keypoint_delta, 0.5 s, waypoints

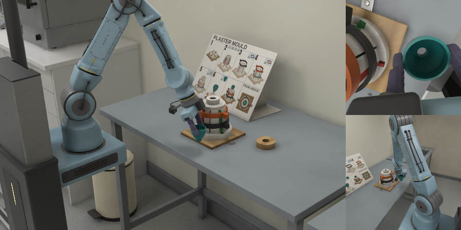R 73 773 1636, 38 91 -14, -35 0 -94, 55. Base. Camera 1714, -2 41 91, 100 4 0

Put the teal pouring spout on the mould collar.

R527389553496501489501500508 B500501500
